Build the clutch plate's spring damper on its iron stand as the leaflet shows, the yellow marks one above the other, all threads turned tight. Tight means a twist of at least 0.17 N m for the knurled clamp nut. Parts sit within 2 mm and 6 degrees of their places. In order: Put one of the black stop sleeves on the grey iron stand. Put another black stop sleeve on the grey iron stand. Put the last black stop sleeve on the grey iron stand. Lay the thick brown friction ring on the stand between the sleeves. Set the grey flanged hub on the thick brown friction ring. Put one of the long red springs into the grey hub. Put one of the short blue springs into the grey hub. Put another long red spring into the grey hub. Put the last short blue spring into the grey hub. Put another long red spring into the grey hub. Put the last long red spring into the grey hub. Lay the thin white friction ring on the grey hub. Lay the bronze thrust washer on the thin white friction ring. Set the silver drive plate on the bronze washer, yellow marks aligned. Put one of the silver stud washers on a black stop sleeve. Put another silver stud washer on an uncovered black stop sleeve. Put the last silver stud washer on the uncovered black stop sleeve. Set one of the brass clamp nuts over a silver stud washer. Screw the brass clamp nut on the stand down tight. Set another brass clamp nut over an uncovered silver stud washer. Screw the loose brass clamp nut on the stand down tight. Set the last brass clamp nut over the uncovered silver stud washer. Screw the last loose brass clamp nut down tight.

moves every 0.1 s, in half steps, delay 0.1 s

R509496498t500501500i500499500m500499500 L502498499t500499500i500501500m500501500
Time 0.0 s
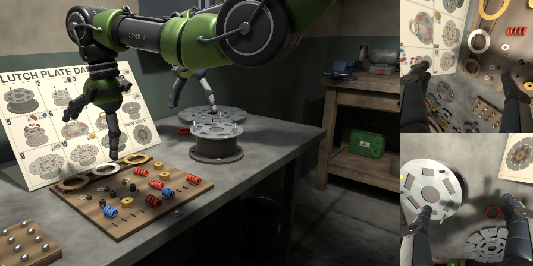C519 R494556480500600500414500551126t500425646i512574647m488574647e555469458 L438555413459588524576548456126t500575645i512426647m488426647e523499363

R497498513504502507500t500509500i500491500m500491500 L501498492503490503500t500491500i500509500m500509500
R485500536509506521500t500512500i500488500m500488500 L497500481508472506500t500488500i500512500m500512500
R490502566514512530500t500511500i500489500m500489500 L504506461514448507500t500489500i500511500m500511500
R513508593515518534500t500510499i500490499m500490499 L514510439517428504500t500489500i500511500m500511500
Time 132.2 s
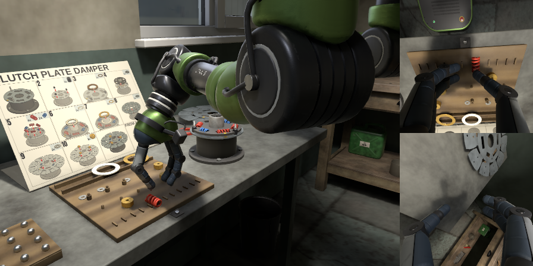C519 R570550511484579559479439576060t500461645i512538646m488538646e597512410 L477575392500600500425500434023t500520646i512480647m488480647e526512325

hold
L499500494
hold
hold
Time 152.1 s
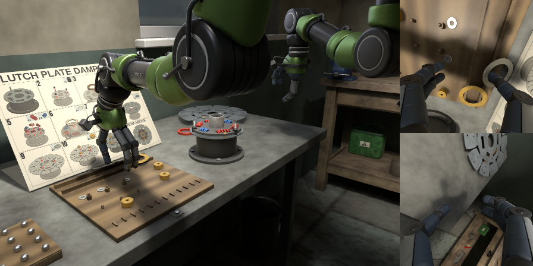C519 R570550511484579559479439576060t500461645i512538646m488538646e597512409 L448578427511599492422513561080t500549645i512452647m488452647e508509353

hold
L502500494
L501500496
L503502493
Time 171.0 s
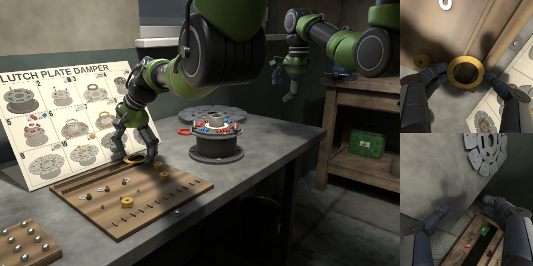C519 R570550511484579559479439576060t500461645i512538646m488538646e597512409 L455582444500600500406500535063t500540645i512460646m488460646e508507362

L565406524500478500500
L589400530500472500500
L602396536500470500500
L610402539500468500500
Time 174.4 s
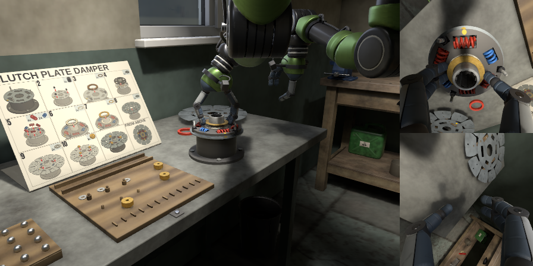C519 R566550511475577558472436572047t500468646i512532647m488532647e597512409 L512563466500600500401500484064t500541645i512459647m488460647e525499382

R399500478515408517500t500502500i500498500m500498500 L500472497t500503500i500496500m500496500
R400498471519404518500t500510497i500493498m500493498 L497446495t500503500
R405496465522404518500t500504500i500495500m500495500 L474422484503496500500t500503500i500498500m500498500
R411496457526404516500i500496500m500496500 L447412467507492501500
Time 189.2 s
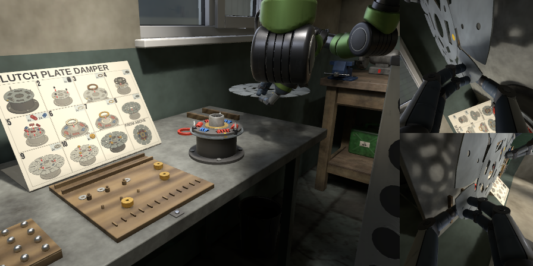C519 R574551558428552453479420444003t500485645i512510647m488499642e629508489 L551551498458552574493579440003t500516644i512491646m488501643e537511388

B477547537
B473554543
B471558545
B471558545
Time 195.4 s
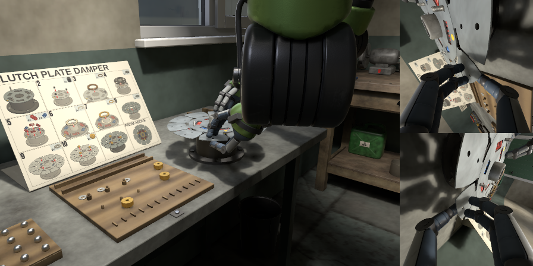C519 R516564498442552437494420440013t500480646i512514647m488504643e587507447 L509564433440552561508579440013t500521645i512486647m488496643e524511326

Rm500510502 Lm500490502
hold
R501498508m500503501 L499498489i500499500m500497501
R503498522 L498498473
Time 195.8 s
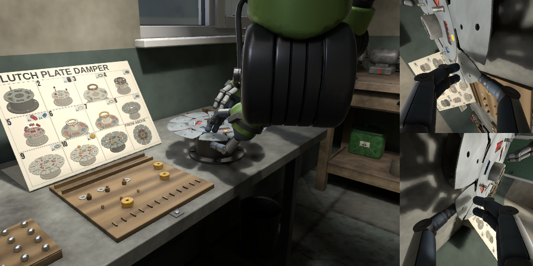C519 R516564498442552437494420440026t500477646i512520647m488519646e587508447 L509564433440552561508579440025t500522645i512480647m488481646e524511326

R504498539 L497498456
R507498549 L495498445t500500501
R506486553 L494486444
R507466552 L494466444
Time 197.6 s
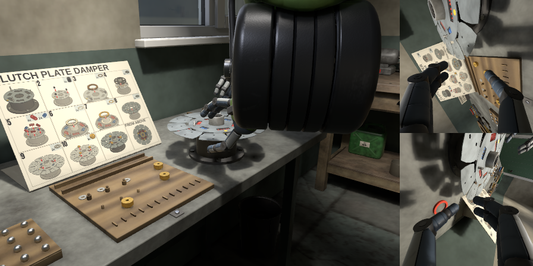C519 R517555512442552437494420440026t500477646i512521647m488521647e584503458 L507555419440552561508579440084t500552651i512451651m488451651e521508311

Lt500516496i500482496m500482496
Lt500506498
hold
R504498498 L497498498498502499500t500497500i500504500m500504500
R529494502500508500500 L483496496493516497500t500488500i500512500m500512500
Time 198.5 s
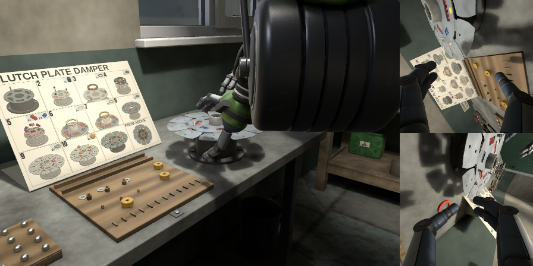C519 R524554514438552442490420440026t500477646i512521647m488521647e588505455 L502556419451559564502574433107t500563646i512439647m488439647e525507309

R642480518500542500500 L395544493446586488500t500488500i500512500m500512500
R642480521500544500500 L391548495442586489500t500488498i500513497m500512497
R643480520500544500500 L388550495438586494500t500488494i500512494m500512494
R639478519500542500500 L388552495437584498500t500487488i500513487m500513487
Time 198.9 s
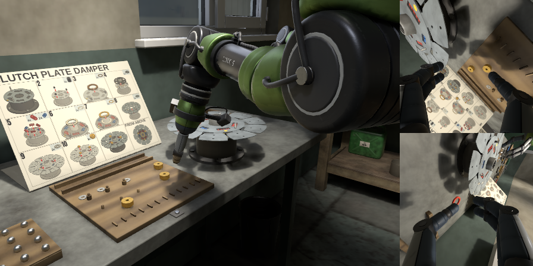C519 R546551517426552458476421444026t500477646i512521647m488521647e597509446 L487563418484579559473554421079t500549645i512453646m488453646e535510320

R634478515500540500500 L388552495437584506500t500487486i500512487m500513487
R611482512500534500500 L388554495434582512500t500489490i500511491m500511491
R583486508500526500500 L393554496435582517500t500489495i500510496m500510496
R550492504 L404548498444570519500t500491498i500509498m500509498
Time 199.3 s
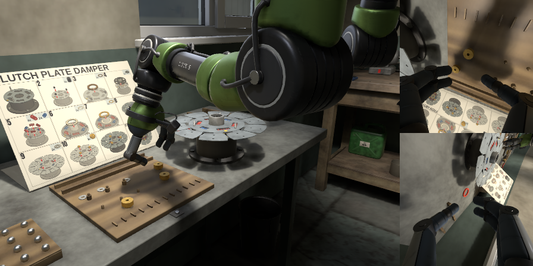C519 R567548521418552476464421451026t500477646i512521647m488521647e602510440 L470572417505595532437528428046t500532631i512469632m488470632e526512340

R527496501500508500500 L424542498454558519500t500496498i500503498m500503498
R513496500 L452530500469538516500t500497500i500503500m500503500
L474518500483524512500t500497499i500502500m500502500
Lt500498501
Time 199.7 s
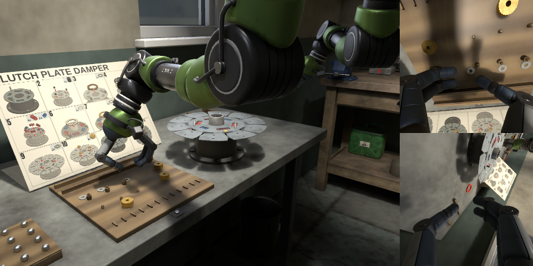C519 R573548522417552481461421454026t500477646i512521647m488521647e603511438 L456579416502600503414504449031t500525629i512476630m488477630e518511352

Lt500498499i500502499m500502499
Lt500500501i500501500m500501500
L500500497500500500500
Lm500500501
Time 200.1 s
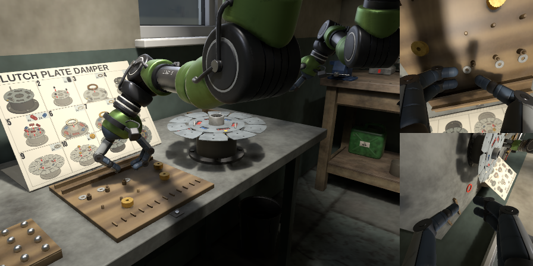C519 R574547522416552482461421453026t500477646i512521647m488521647e603511438 L455580417500600500411500454027t500522629i512479630m488479630e518511353

hold
hold
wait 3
R498498496 L500500497
hold
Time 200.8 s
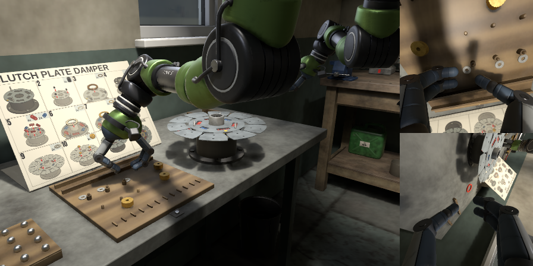C519 R574547522417552482461421453026t500477646i512521647m488521647e603511438 L455580417500600500411500454027t500523630i512479630m488479631e518511353

hold
hold
L500514497
L500528497
L500536497
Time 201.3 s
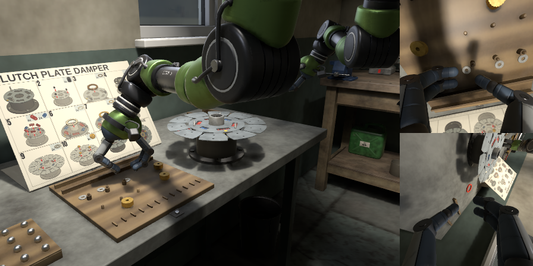C519 R573547522417552482461421453026t500477646i512521647m488521647e603511438 L455581416500600500411500454027t500523630i512479630m488479631e518511353

L498532499
L500522497
L500514497
hold
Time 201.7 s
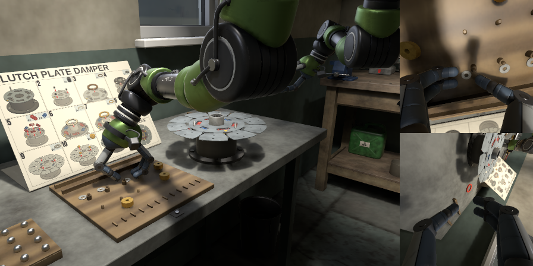C519 R573547522417552482461421454026t500477646i512521647m488521647e603511438 L455586416500600500411500454027t500523630i512479630m488479631e517510355

hold
hold
hold
Lt500495500i500505501m500505500
Li500505500
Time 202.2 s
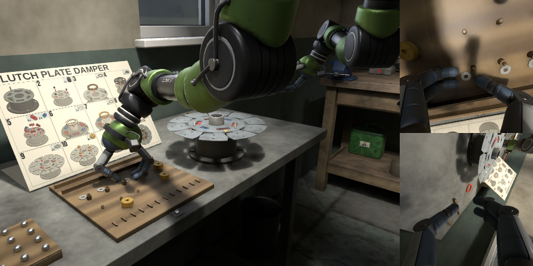C519 R573547522417552482461421453026t500477646i512521647m488521647e603511438 L455587416500600500411500453027t500522630i512479630m488479631e517510355

Lt500495500i500505500m500506500
Lt500495500i500505500m500506500
Lt500495500i500505500m500505500
Lt500495500i500505500m500506500
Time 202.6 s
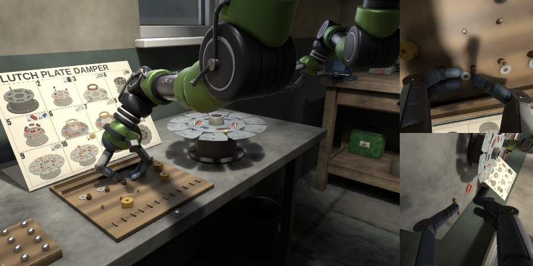C519 R573547522417552482461421453026t500477646i512521647m488521647e603511438 L454587417500600500411500454015t500517629i512484631m488485631e517510355

Lt500495501i500505500m500506500
Lt500495501i500505500m500506500
Lt500495501i500505500m500503500
Lt500495500i500500499m500500499
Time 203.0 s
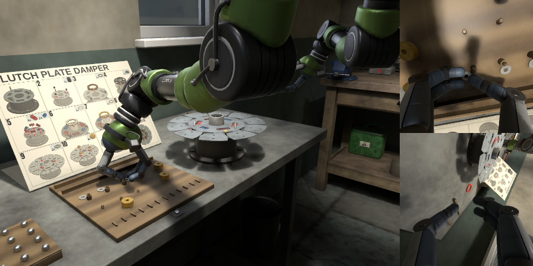C519 R573547522417552482461421453026t500477646i512521647m488521647e603511438 L455587416500600500411500454004t500511630i512489631m488490632e517510355

Lt500498499i500502498m500503498
Lt500497497i500505497m500506496
Li500506497
hold
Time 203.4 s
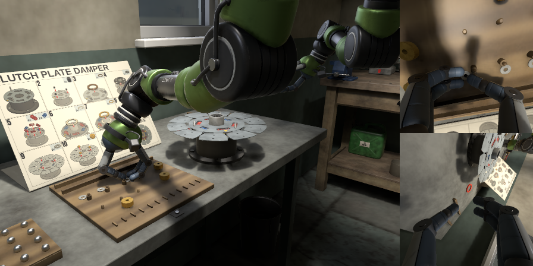C519 R573547522417552482461421454026t500477646i512521647m488521647e603511438 L455587417500600500411500454004t500510630i512489632m488490632e517510355

hold
L500492497m500505498
L501482498
L506462505
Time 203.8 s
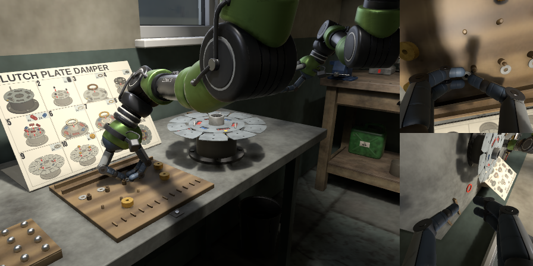C519 R573547522417552482461421453026t500477646i512521647m488521647e603511438 L455586416500600500411500454004t500511630i512490631m488491631e517510355

L514444514500502500500
L535430536500504500500i500503498m500503498
L558424559500508500500t500496498
L576422578500510500500i500503499
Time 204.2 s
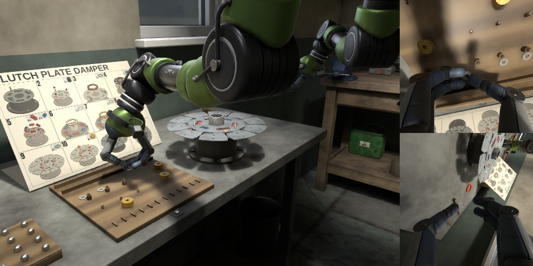C519 R573547522417552482461421453026t500477646i512521647m488521647e603511438 L458578420500600500411500455004t500511630i512490631m488491631e518510354

L582422586500512500500m500503499
L584426590501512498500
L586428591501512498500t500495497i500503498
L589436594501512498500
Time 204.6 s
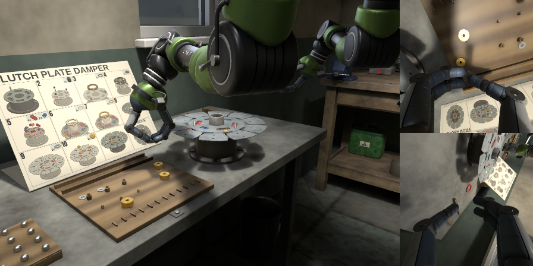C519 R573547522417552482461421454026t500477646i512521647m488521647e603511438 L470566434499600500408499460004t500511630i512490631m488491632e519510359

L592444596501510498500
L595458599501510498500m500504498
L597470600500510497500
L597482603501512498500m500503498
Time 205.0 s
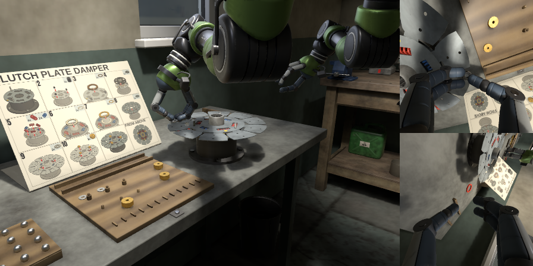C519 R573547522417552482461421453026t500477646i512521647m488521647e603511438 L485557450499600500406500466004t500511630i512490631m488491632e520507369

L598490604501512498500t500496498
L598494604500512500500m500503499
L600496603500512500500
L597500600500512500500i500503499
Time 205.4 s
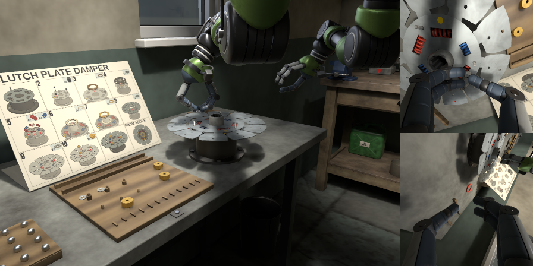C519 R573547522417552482461421453026t500477646i512521647m488521647e603511438 L500556467500600500404500472004t500511630i512490631m488491632e523501383

L592506594501510498500t500495497
L571514572501508498500m500503498
L547522547
L524522522501504498500i500504498
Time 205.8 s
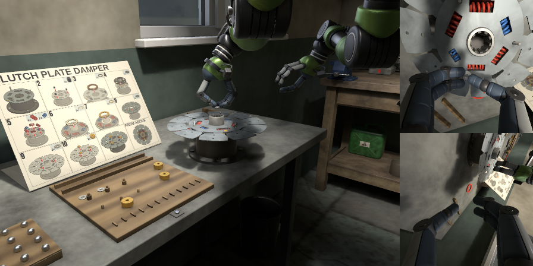C519 R573547522417552482461421454026t500477646i512521647m488521647e603511438 L514557481500600499403500477004t500511630i512490632m488491632e528491398

L509516507i500503498
Lt500496498
hold
Lm500503499
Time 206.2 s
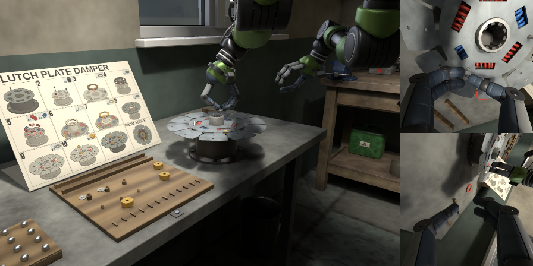C519 R573547522417552482461421453026t500477646i512521647m488521647e603511438 L516560483500600500402500479004t500511630i512490631m488491632e530488402

hold
hold
L499500494
L498500493
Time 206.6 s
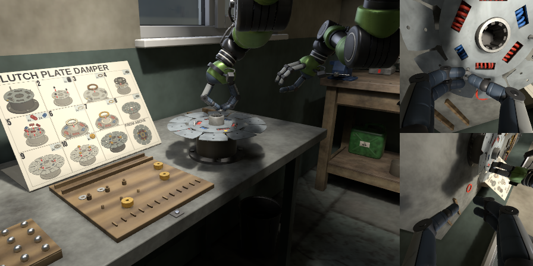C519 R573547522417552482461421454026t500477646i512521647m488521647e603511438 L516560483500600500402500479004t500511630i512490631m488491632e530488402

L497504490
L498508493
L499510494
L500512497
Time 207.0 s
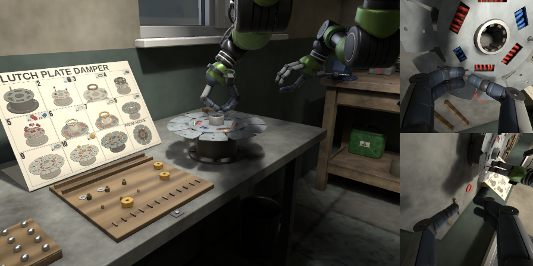C519 R573547522417552482461421453026t500477646i512521647m488521647e603511438 L516561483500600500402500479004t500511630i512490631m488491632e529489401

L500512497
L500512497
L500512497
L500512497
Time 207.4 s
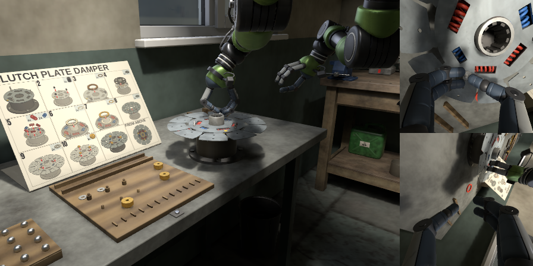C519 R573547522417552482461421454026t500477646i512521647m488521647e603511438 L516563483500600500402500479004t500511630i512490631m488491632e529488402

L500510497
hold
L501502496
hold
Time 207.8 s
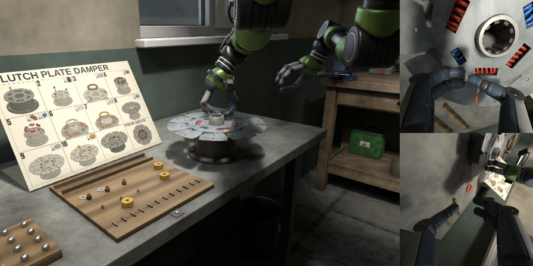C519 R573547522417552482461421454026t500477646i512521647m488521647e603511438 L515565483500600500402500479004t500511630i512490631m488491632e529488403

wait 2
Lt500498498i500501499m500501499
Lt500500501i500501500m500501500
Lt500502500i500498500m500498500
Lt500503500i500497500m500497500
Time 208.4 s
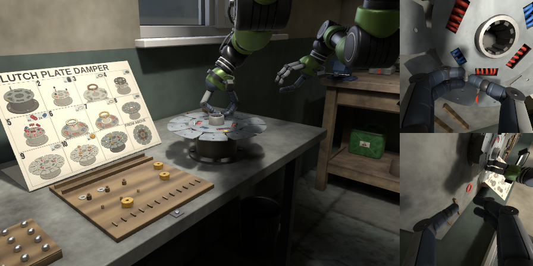C519 R573547522417552482461421454026t500477646i512521647m488521647e603511438 L516565483500600500402500479004t500511630i512490631m488491632e529488402

L500498497t500505500i500495500m500495500
Lt500508500i500491500m500490500
Lt500509499i500491499m500489499
Lm500492499
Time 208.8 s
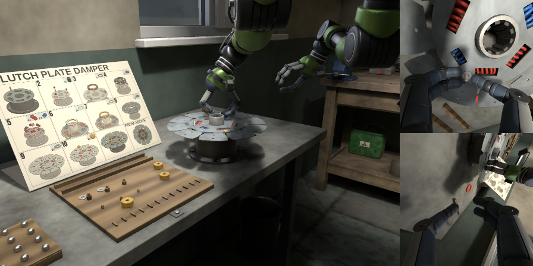C519 R573547522417552482461421454026t500477646i512521647m488521647e603511438 L516565483500600500402500479014t500516630i512485631m488486632e529488402

hold
Lt500501500i500499500
L501484496
L501460496
L487446482502494501500
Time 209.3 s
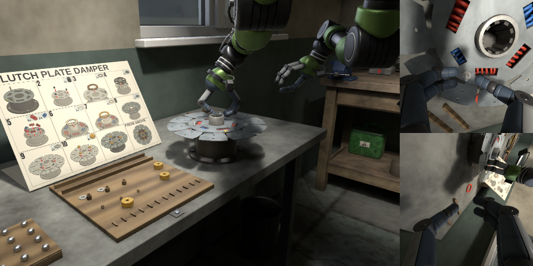C519 R573547522417552482461421454026t500477646i512521647m488521647e603511438 L516565483500600500402500479027t500523629i512479630m488478631e529488402

L462448457502486501500
L435464428500476500500
L417480405500468500500
L406492394500464500500
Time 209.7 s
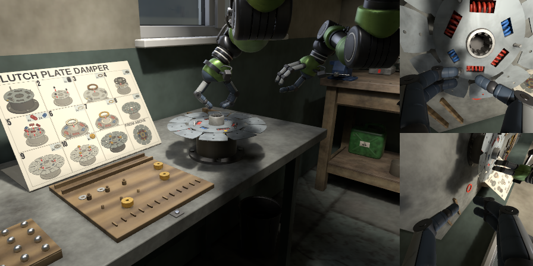C519 R573547522416552481461421454026t500477646i512521647m488521647e603511438 L511557478500600500404500473027t500523629i512479630m488478631e527493396

L401498390500462500500
L401502390500460500500
L401508390500458500500
L404516390499456502500
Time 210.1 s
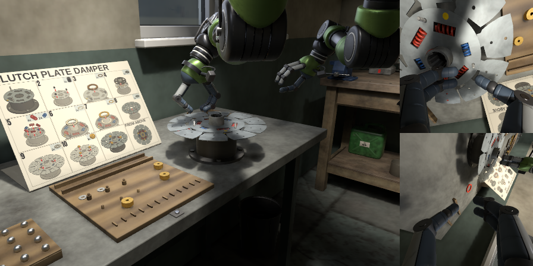C519 R573547522417552482461421453026t500477646i512521647m488521647e603511438 L496557462500600501411501454027t500523629i512479630m488478631e522501383

L404524390497454500500
L404532393497454500500
L404538393500454500500
L404540395500454500500
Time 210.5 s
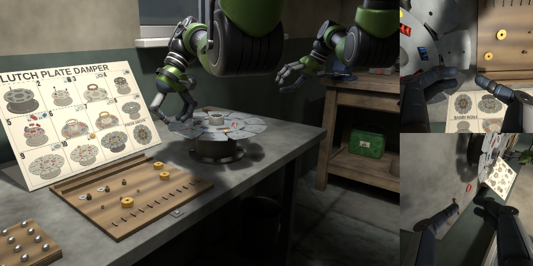C519 R573547522416552482461421454026t500477646i512521647m488521647e603511438 L482559447500600500423500436027t500523629i512479630m488478631e517505373

L406540394500452500500
L406542394499450502500
L406542394499450502500
L406542394499450502500
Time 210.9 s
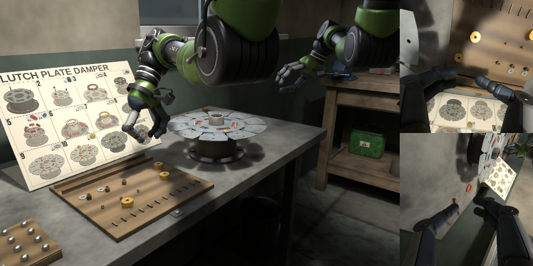C519 R573547522417552482461421454026t500477646i512521647m488521647e603511438 L465566428501600501445501416027t500523629i512479630m488478631e514507365

L404540395500450500500
L406542394500450500500
L404542395499450502500
L414540403499454502500
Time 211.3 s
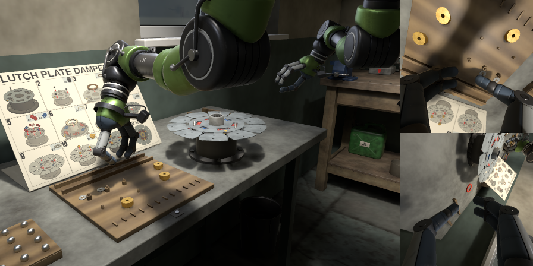C519 R573547522417552482461421454026t500477646i512521647m488521647e603511438 L450573412501600501470501405027t500523629i512479630m488478631e509508361

L428534420499460502500
L451526440499472502500
L470514463499484502500
L487506482
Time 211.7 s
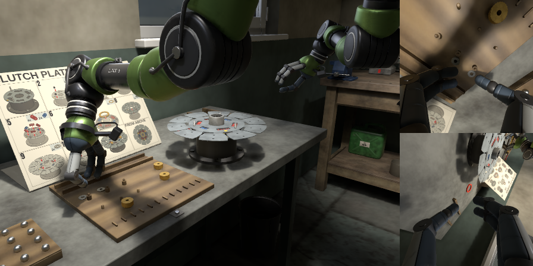C519 R573547522417552482461421453026t500477646i512521647m488521647e603511438 L437579398500600500493500400027t500523629i512479630m488478631e503506360

hold
L500500497500498500500
hold
hold
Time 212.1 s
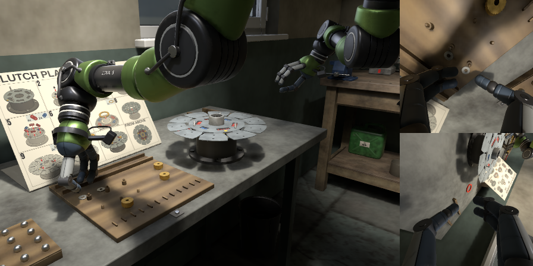C519 R573547522417552482461421453026t500477646i512521647m488521647e603511438 L435580396500600500496500400027t500523629i512479630m488478631e501506360

hold
L500516497
L498530499
L498536499
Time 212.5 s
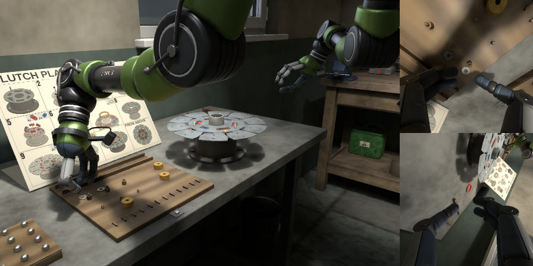C519 R573547522417552482461421453026t500477646i512521647m488521647e603511438 L435581396500600500497500400027t500523629i512479630m488478631e501506360

L500532500
L500522500
L501514498
hold
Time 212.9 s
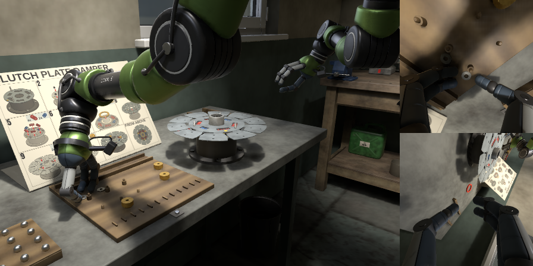C519 R573547522417552482461421453026t500477646i512521647m488521647e603511438 L435587396500600500497500400027t500523629i512479630m488478631e500505362

hold
hold
hold
Lt500496500i500505500m500505499
hold
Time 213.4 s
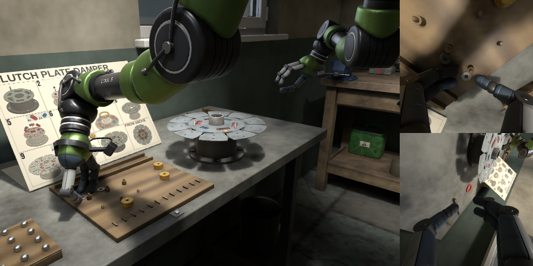C519 R573547522417552482461421453026t500477646i512521647m488521647e603511438 L435587396500600500497500400027t500522629i512479630m488478631e499505362

Lt500496501i500505500m500505500
Lt500496501i500505500m500505500
Lt500496501i500505500m500505500
Lt500496500i500505500m500505500
